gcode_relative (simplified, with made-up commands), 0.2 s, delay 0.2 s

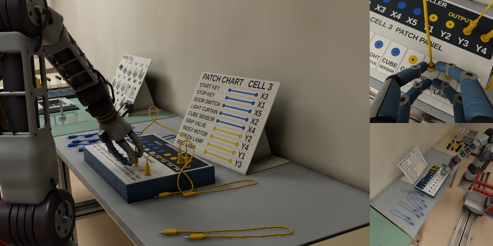R 637 302 89, 43 19 -88, 42 -91 1, 12, tips 18 -13 147, 18 15 146, -18 8 146, -18 -8 146. Base. Camera 203 -1000 510, 42 88 -23, 90 -44 -6

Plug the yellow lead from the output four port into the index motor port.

G91 G1 X0.0 Y0.0 Z0.0 A0.0 B0.0 C0.0 S14.8
M100 (index) 0.0 -0.9 0.0
M100 (middle) 0.0 4.1 0.0
M100 (ring) 0.0 -4.1 0.0
